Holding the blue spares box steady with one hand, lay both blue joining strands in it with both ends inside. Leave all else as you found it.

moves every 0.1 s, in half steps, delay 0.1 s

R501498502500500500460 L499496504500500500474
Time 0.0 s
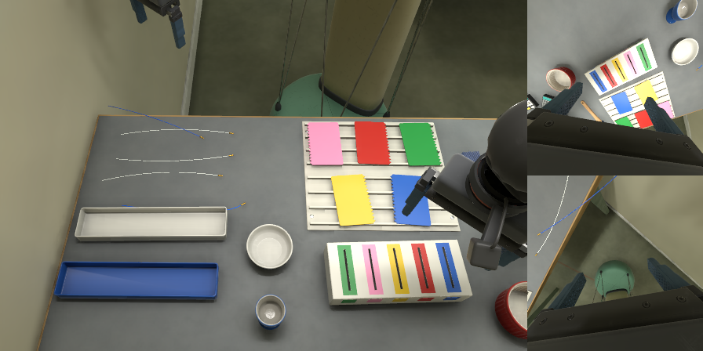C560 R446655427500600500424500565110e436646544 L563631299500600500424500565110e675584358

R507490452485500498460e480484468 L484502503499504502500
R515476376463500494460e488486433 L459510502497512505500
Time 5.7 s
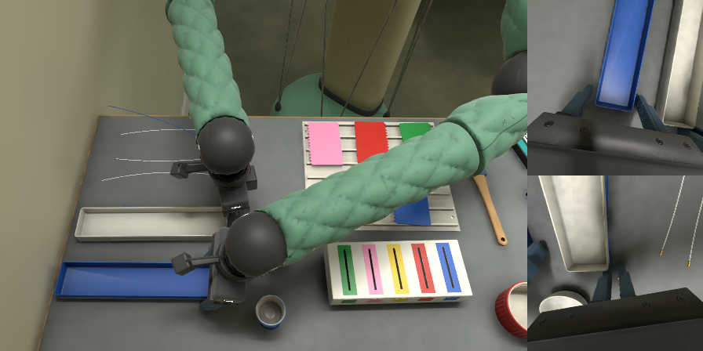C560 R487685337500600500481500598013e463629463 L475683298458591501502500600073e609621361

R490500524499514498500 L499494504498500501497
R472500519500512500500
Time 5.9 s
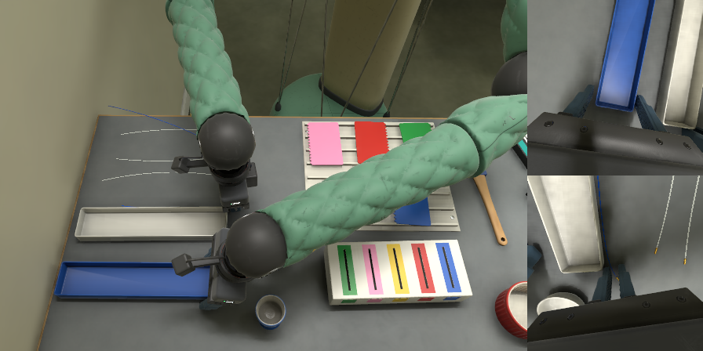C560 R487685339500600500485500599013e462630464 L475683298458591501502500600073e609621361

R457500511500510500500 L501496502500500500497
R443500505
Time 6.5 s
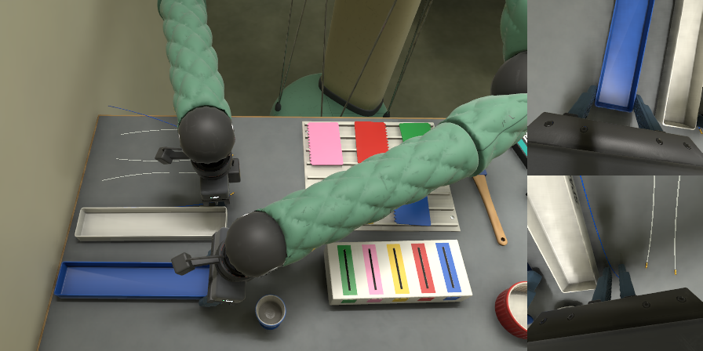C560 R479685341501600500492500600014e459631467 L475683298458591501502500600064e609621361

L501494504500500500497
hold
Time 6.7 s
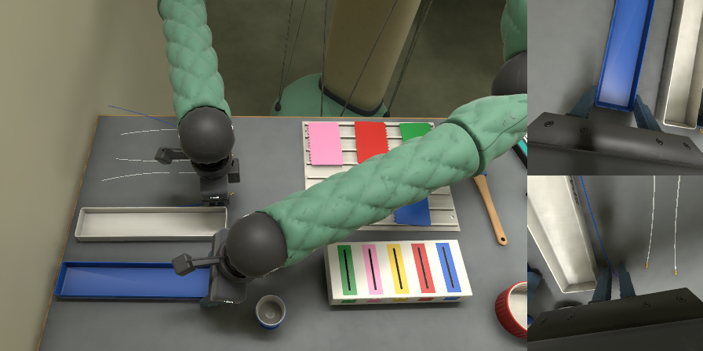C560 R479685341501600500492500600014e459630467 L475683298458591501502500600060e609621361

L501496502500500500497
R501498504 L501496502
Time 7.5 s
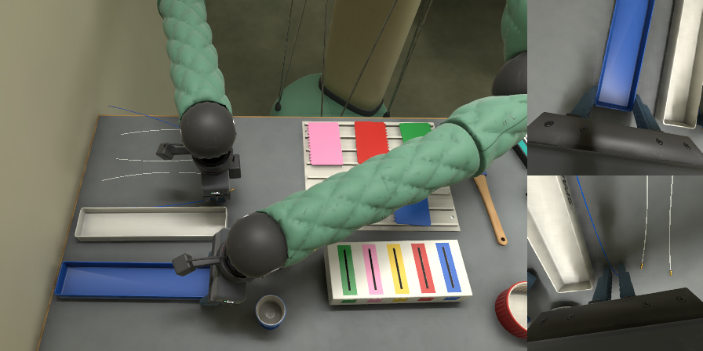C560 R479685344500600499492501600013e458632470 L475683298458591501502500600060e609621361

R499500517
R490492509502498499500
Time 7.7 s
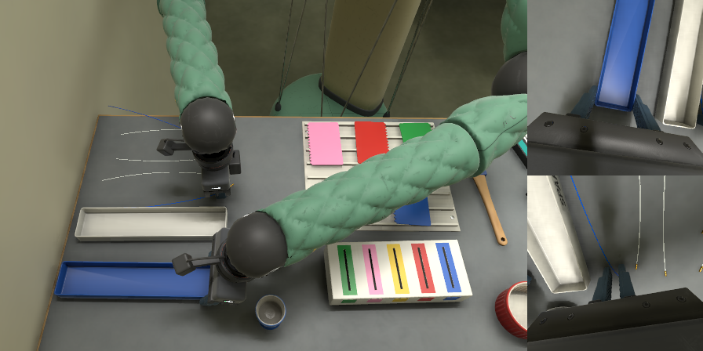C560 R479685346500600499492501600013e457633472 L475683298458591501502500600060e609621361

R475482501502494499500
R455476490500492500500
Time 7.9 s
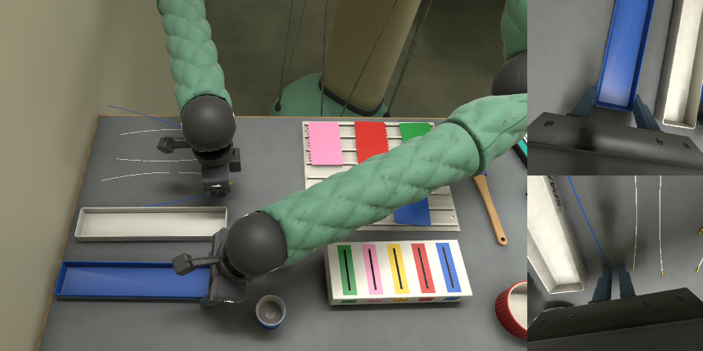C560 R479685347501600500491500600014e457633472 L475683298458591501502500600060e609621361

R440476480500492500500
R437480477500492500500
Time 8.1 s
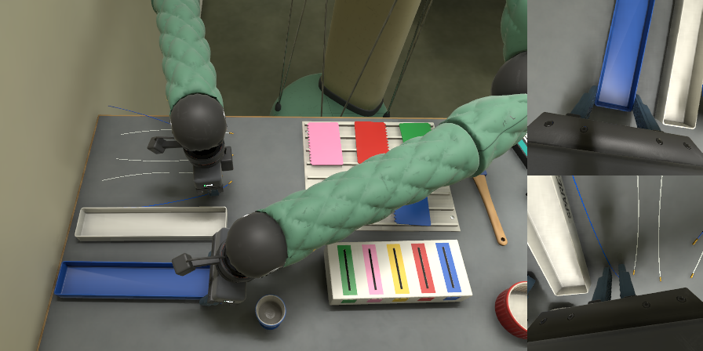C560 R474682346501600500488500599014e455631471 L475683298458591501502500600060e609621361

R441486478500494500500
R456492486
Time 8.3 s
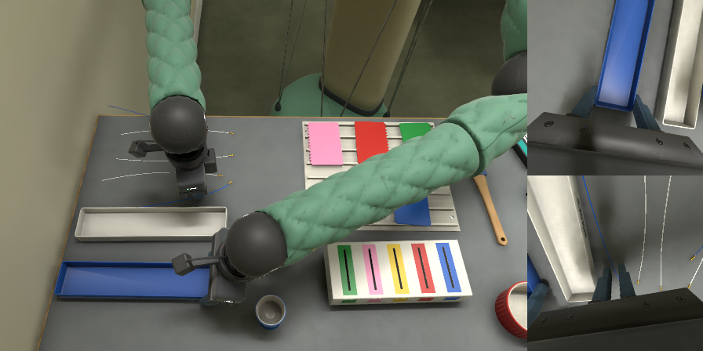C560 R467681343501600501485500599014e453628469 L475683298458591501502500600060e609621361

R473494493498498501500e496478480
R487496500
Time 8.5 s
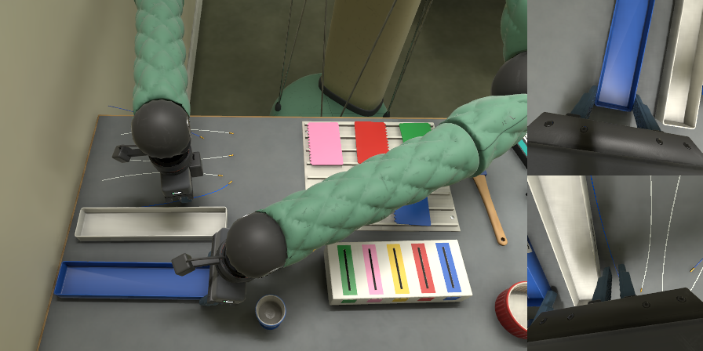C560 R462680341501600501484499599014e451625468 L475683298458591501502500600060e609621361

hold
hold
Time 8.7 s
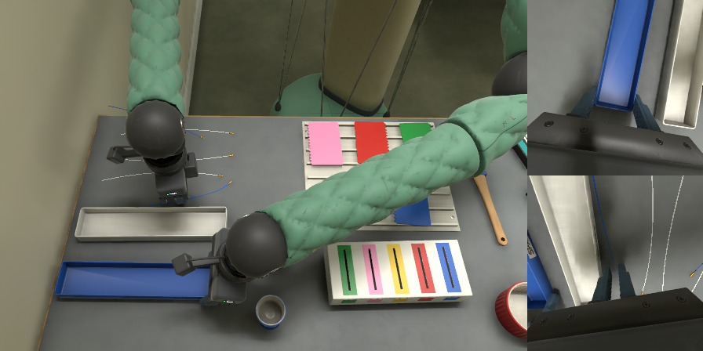C560 R460680341500600500483500599014e450625468 L475683298458591501502500600060e609621361

R501496502
hold
R490504503500498500500
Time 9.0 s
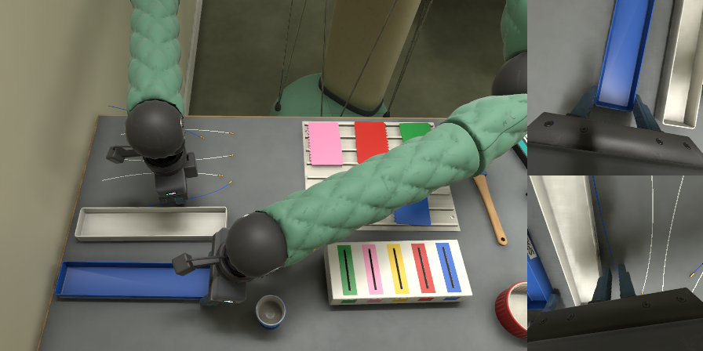C560 R460680341500600500483500599014e450625468 L475683298458591501502500600060e609621361

R480516502500492500500
R482522501500492500500
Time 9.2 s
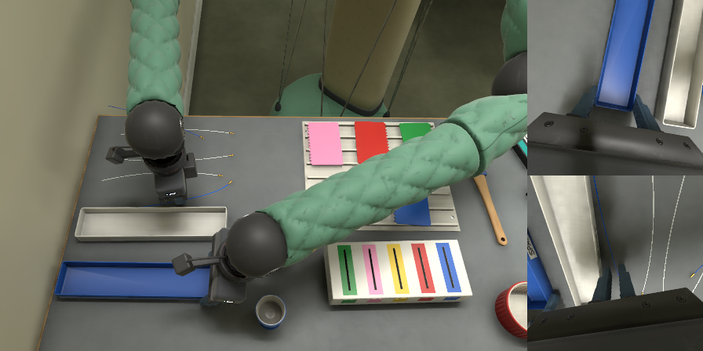C560 R460681340500600500482500598014e450625468 L475683298458591501502500600060e609621361

R492520500
R499512502
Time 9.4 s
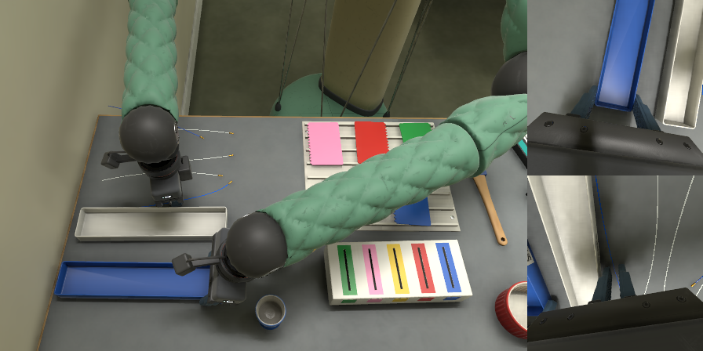C560 R457684340500600500479500598014e450624467 L475683298458591501502500600060e609621361

R501504504
hold
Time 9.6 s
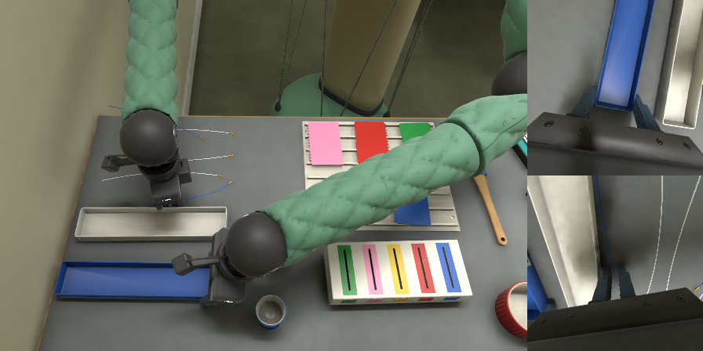C560 R457685340500600500479500598014e450624467 L475683298458591501502500600060e609621361

hold
R501502504500500500497
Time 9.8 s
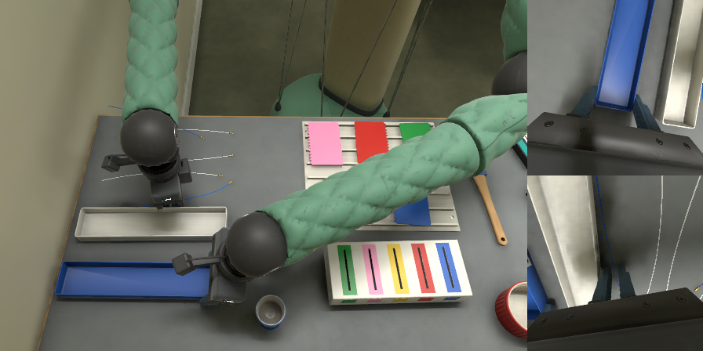C560 R457685340500600500479500598014e451624467 L475683298458591501502500600060e609621361

hold
hold
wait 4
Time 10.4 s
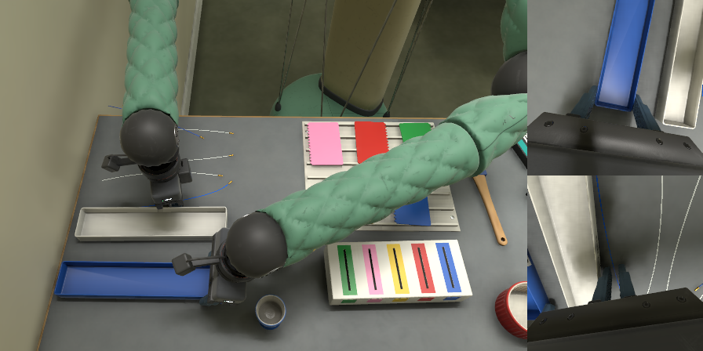C560 R457685340500600500479500598014e451624467 L475683298458591501502500600060e609621361

R501502504500500500497
hold
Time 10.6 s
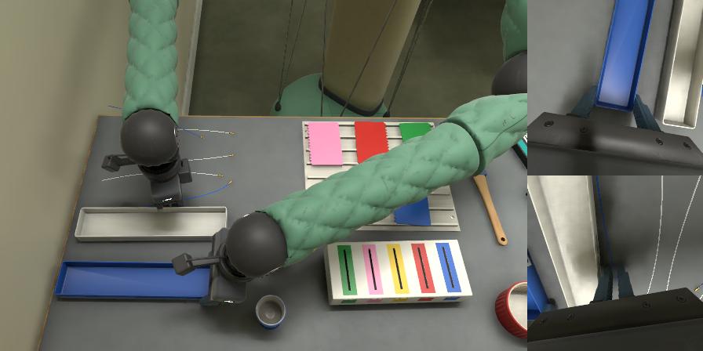C560 R457685340500600500479500598011e451624467 L475683298458591501502500600060e609621361

R501502504499500498497
hold
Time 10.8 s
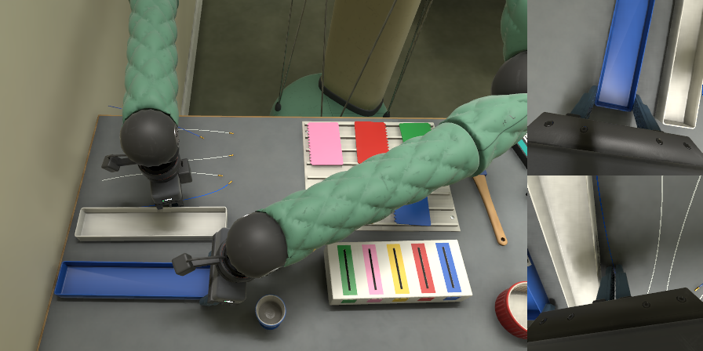C560 R457685340500600500479500598005e451624467 L475683298458591501502500600060e609621361

hold
R501498504498500501500
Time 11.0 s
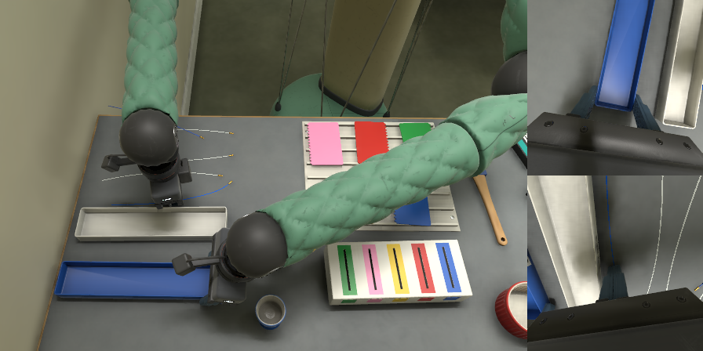C560 R457685340501600500479500598000e451625467 L475683298458591501502500600060e609621361

R501482504496500501500
R501460504492500502500
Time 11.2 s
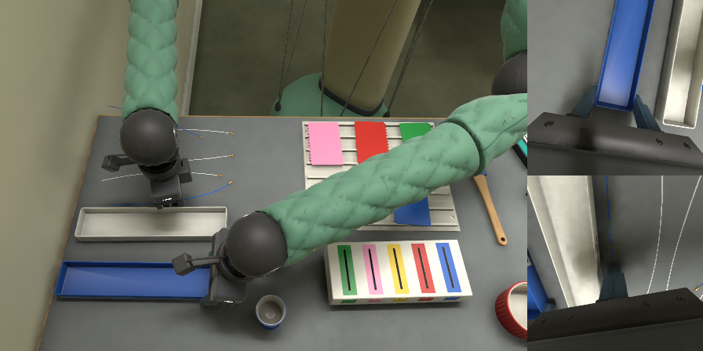C560 R457685340500600499479501598000e450625468 L475683298458591501502500600060e609621361

R499436504487500504500
R499426504485500505500
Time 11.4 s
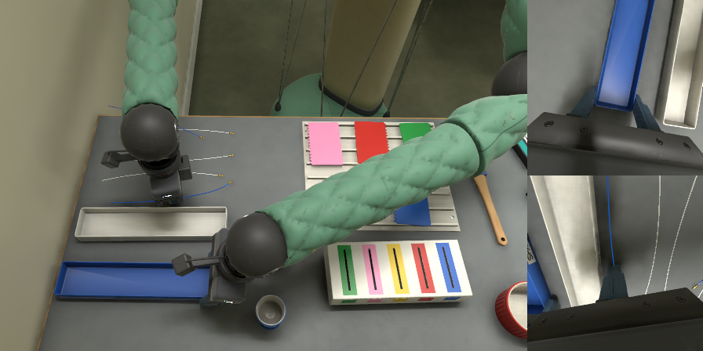C560 R457681340499600497479503598000e449625469 L475683298458591501502500600060e609621361

R499432502487500504500e482488503
R501450502490500503500e489486497
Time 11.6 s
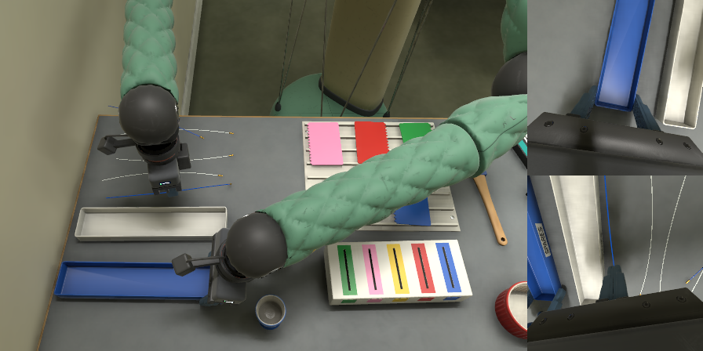C560 R457674340497600491479508597000e446625472 L475683298458591501502500600060e609621361

R499474502
R502490501498500499500
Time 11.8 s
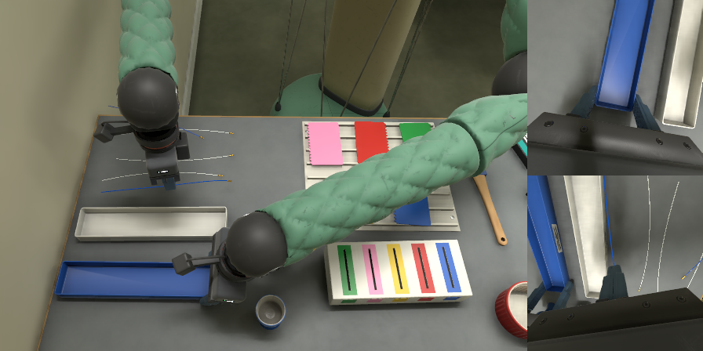C560 R457668340496599488479511597000e444624473 L475683298458591501502500600060e609621361

hold
hold
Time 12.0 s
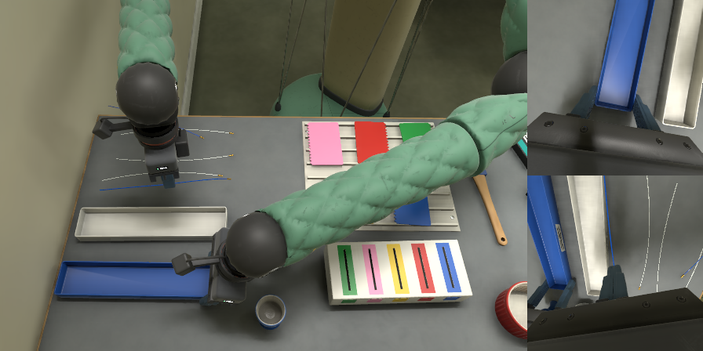C560 R457668340497599487479512597000e444624474 L475683298458591501502500600060e609621361

R499496504
hold
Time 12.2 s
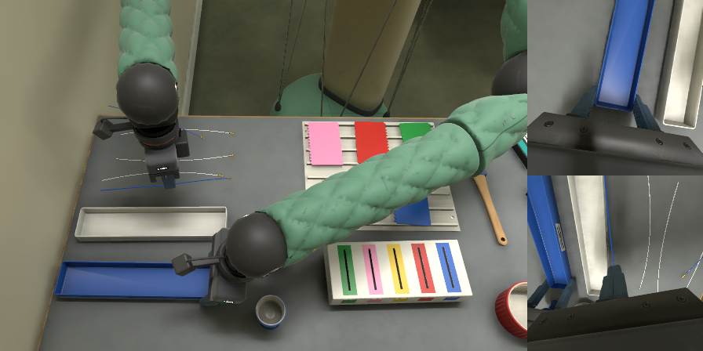C560 R457668340497599487479512597000e444624474 L475683298458591501502500600060e609621361

R499496504
R499496504
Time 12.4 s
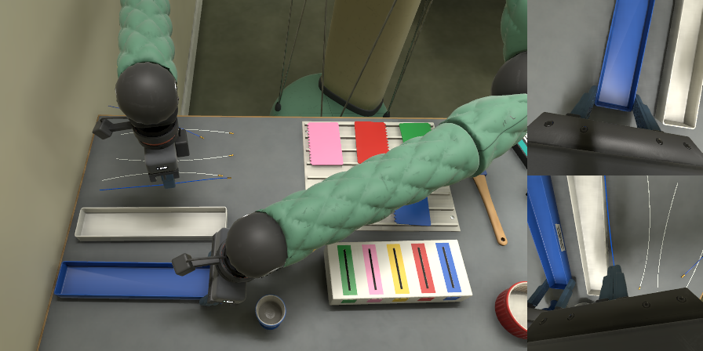C560 R457668340497599487479512597000e444624474 L475683298458591501502500600060e609621361

hold
R501496504
hold
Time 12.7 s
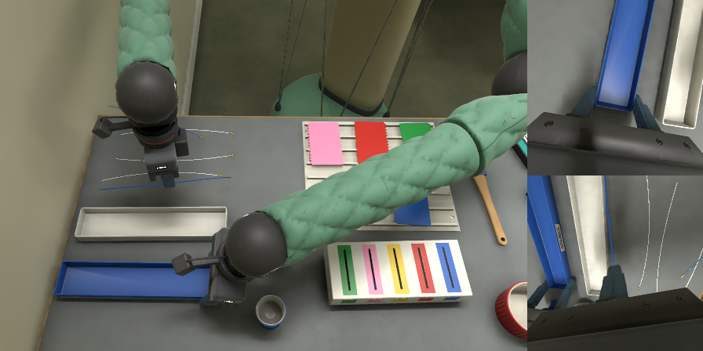C560 R457667341497599487479512597000e444624474 L475683298458591501502500600060e609621361

hold
R491492478495504497500
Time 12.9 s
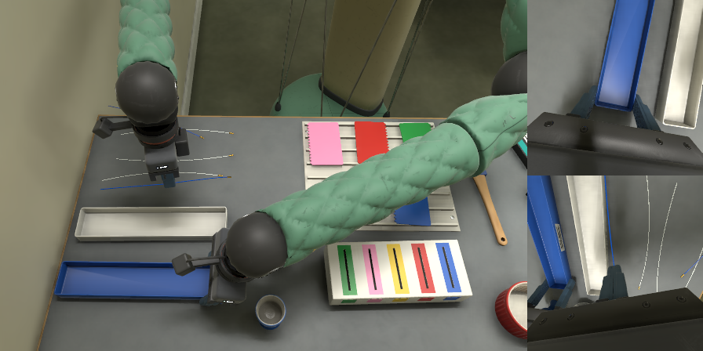C560 R457667341497599487479512597000e444624474 L475683298458591501502500600060e609621361

R483488449491508492500
R475484424488510489500
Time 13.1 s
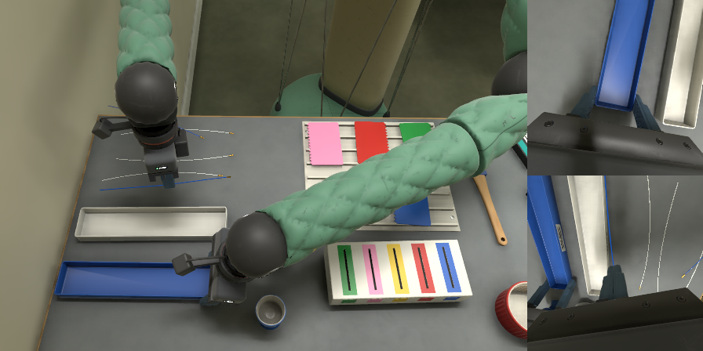C560 R457667339497599485480514597000e444624473 L475683298458591501502500600060e609621361

R472482412486512488500
R471480404483514486500e537450422
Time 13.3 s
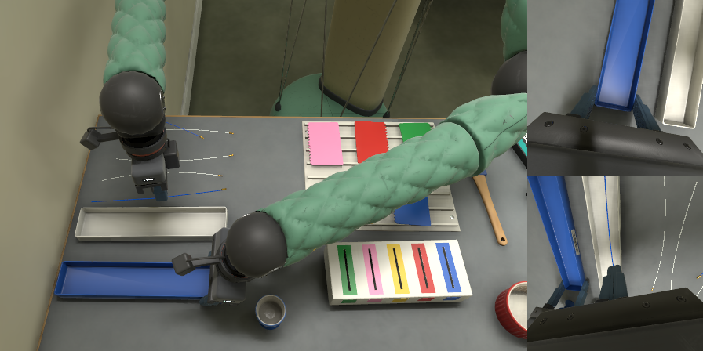C560 R453666328502598480485520597000e449620464 L475683298458591501502500600060e609621361

R472482408484514488500e539444421
R474486412484512490500e546438417
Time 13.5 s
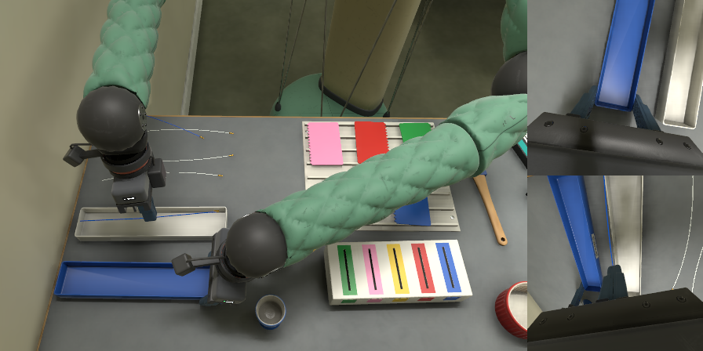C560 R451665320505597476490524597000e450617461 L475683298458591501502500600060e609621361

R480492418487510491500
R486498433489508493500
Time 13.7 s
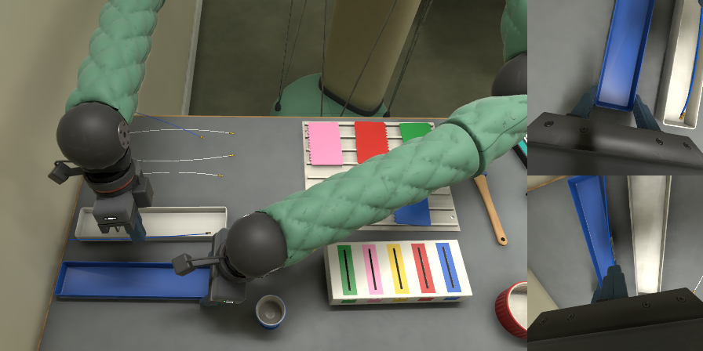C560 R448663310507595471495529596000e453612454 L475683298458591501502500600060e609621361

R492500452493504496500
R495500476
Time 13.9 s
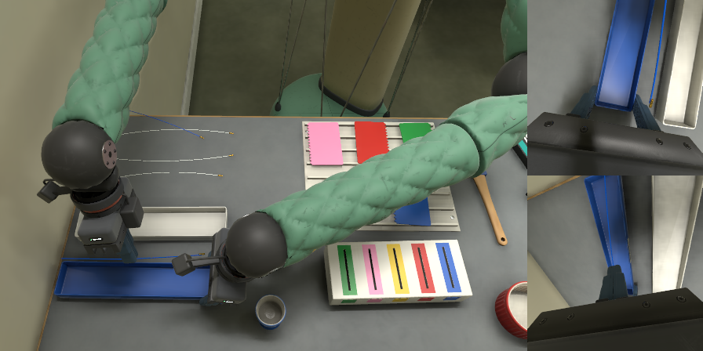C560 R446664302510594468499533595000e458606447 L475683298458591501502500600060e609621361

R498496494
hold
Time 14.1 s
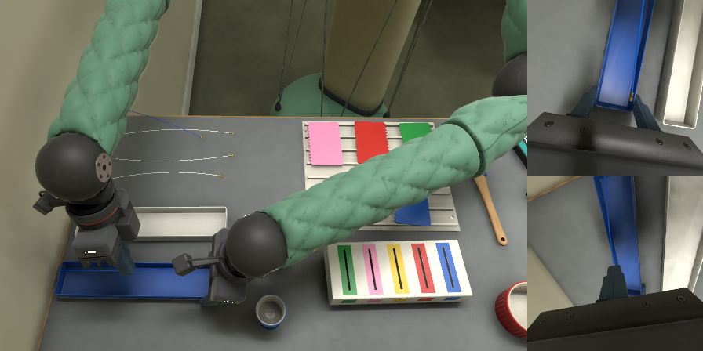C560 R445664298510594467500534594000e460603443 L475683298458591501502500600060e609621361

hold
R499494504498502501500
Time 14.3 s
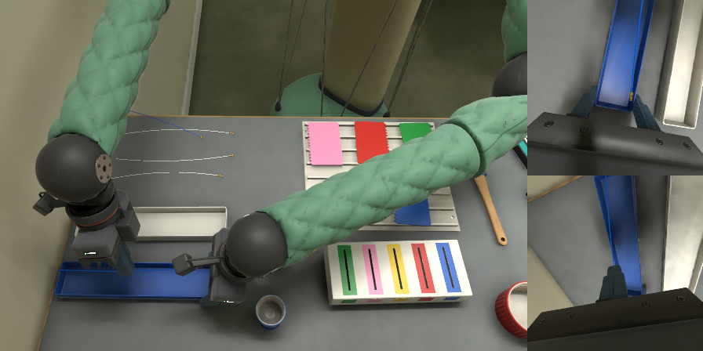C560 R445664298510594466500534594000e460603443 L475683298458591501502500600060e609621361

R501496504
R503506503
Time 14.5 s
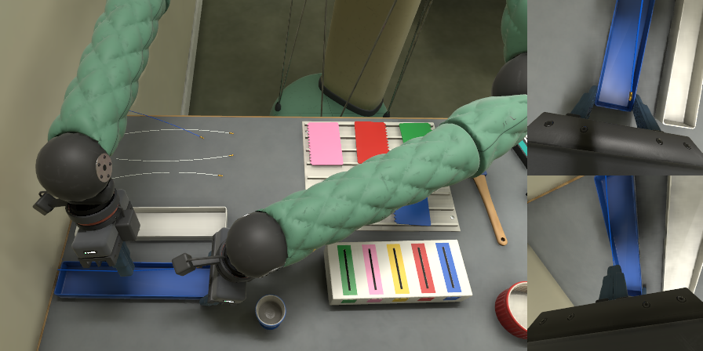C560 R445664298509593466500534594000e460604444 L475683298458591501502500600060e609621361

R507528502499500498500
R507548502499500496500
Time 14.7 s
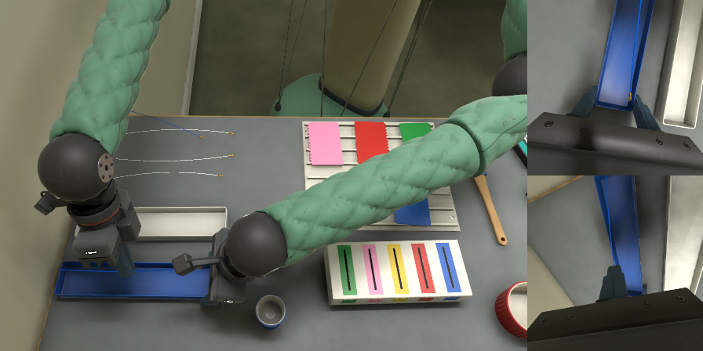C560 R446665298509593466500535594000e460604443 L475683298458591501502500600060e609621361

R505554503
R502550506
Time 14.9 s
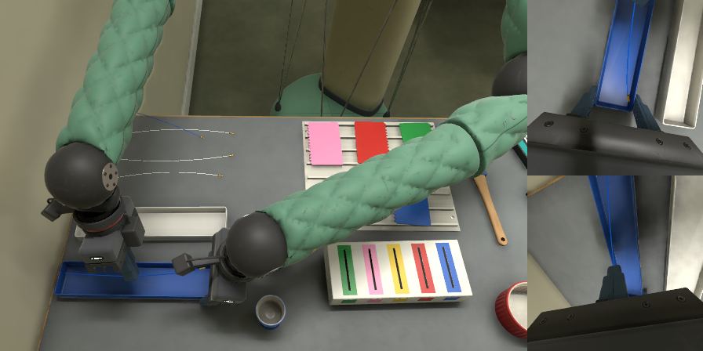C560 R446671297511593465501535594000e463604442 L475683298458591501502500600060e609621361

R503540510
R503526510
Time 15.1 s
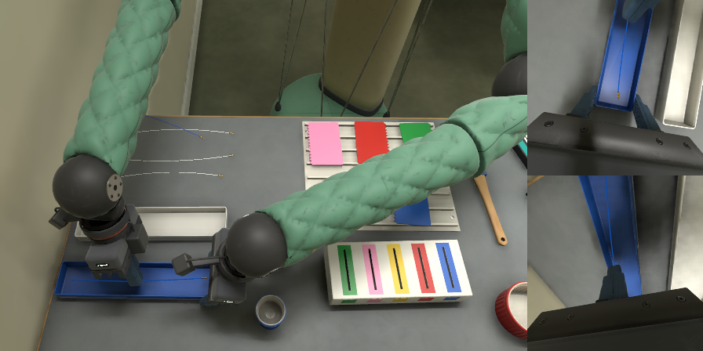C560 R446677297511593465501535594000e466603440 L475683298458591501502500600060e609621361

R501508510
hold
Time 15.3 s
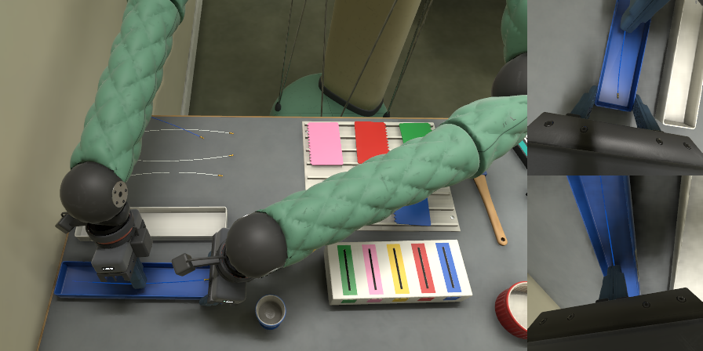C560 R446681297511593465501535594000e468603439 L475683298458591501502500600060e609621361

hold
hold
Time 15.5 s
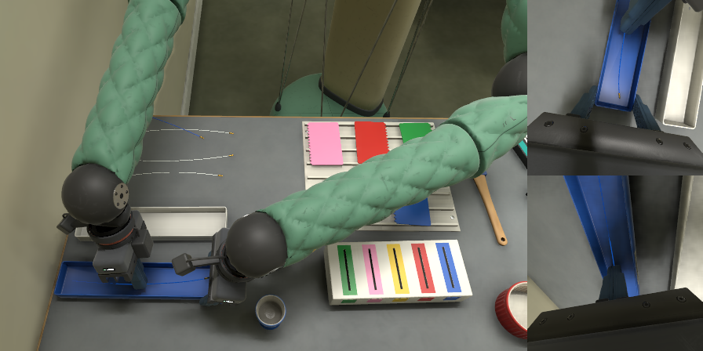C560 R447682297511593465501535594000e468603440 L475683298458591501502500600060e609621361

hold
hold
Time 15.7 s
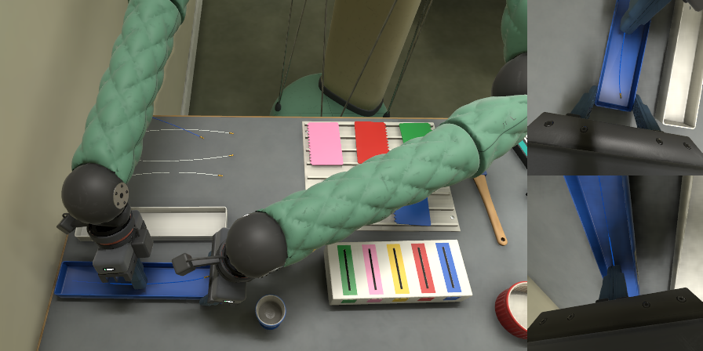C560 R447681297511593465501535594000e468603439 L475683298458591501502500600060e609621361

R500490508
R500490506
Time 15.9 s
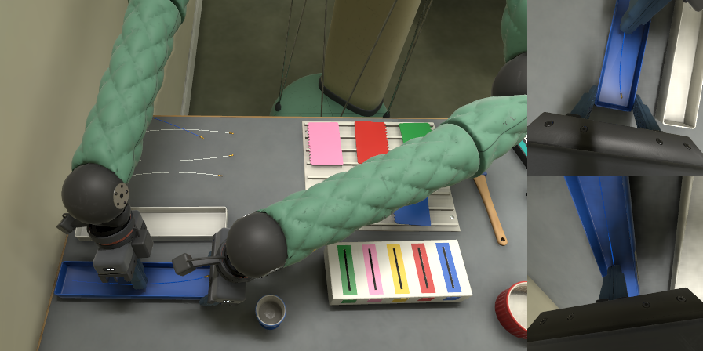C560 R447681297511593465501535594000e468603439 L475683298458591501502500600060e609621361

hold
hold
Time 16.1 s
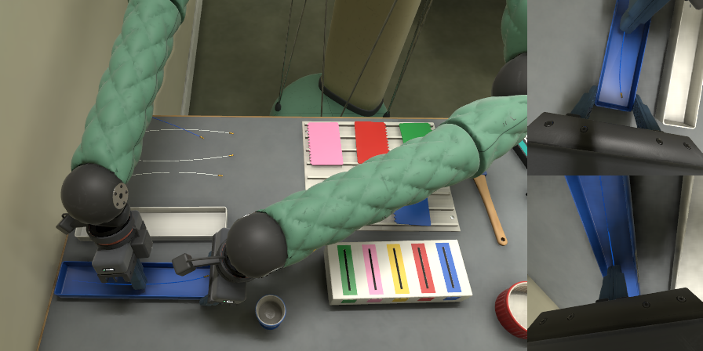C560 R446681297511593465501535594000e468603439 L475683298458591501502500600060e609621361

hold
R503492510500500500509
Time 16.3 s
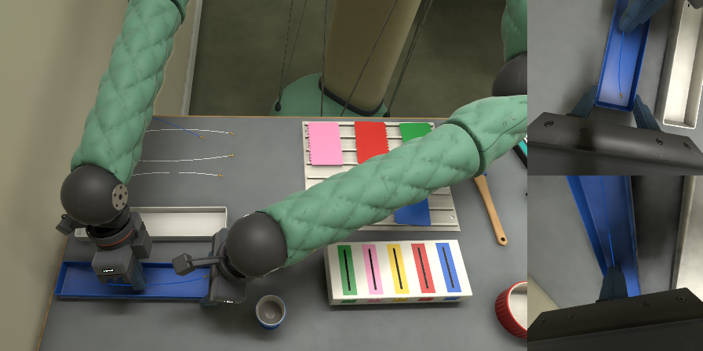C560 R446681297511593465501535594000e468602439 L475683298458591501502500600060e609621361

hold
hold
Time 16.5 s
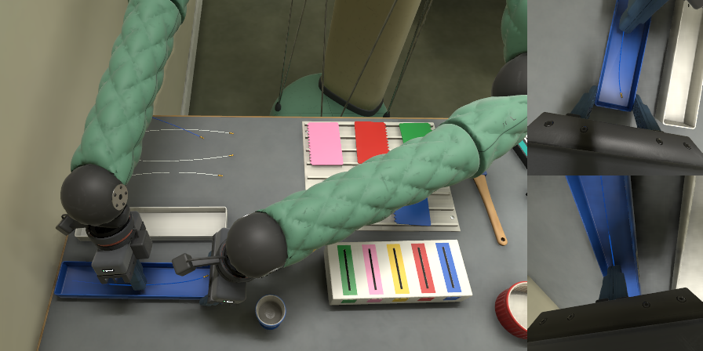C560 R447681297511593466501535594008e468602438 L475683298458591501502500600060e609621361

hold
R499482511
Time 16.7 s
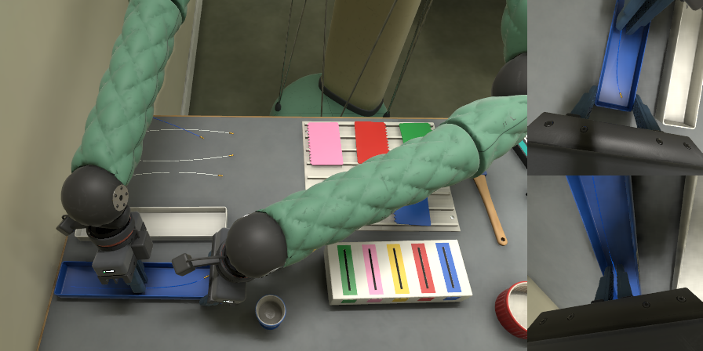C560 R447681297511593466501534594008e468602438 L475683298458591501502500600060e609621361

R500464513
R498448520
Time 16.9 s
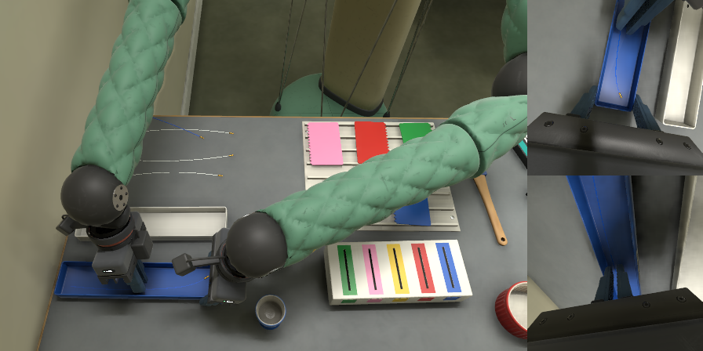C560 R446681297511593466501534594008e468602439 L475683298458591501502500600060e609621361

R496446537500504500500e469510522
R495448552502506499500
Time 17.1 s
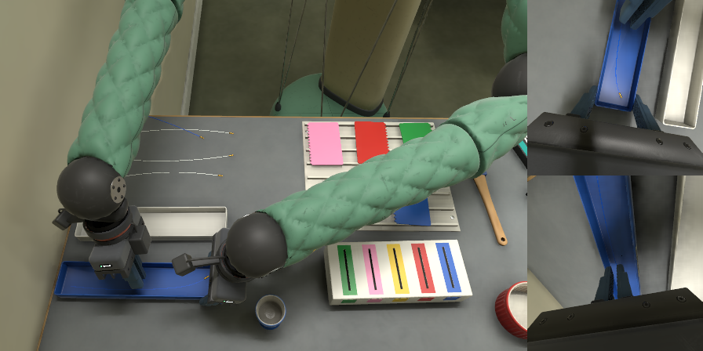C560 R446675299510593466501534594008e461608446 L475683298458591501502500600060e609621361

R496462576504510501500
R498478599506512500500
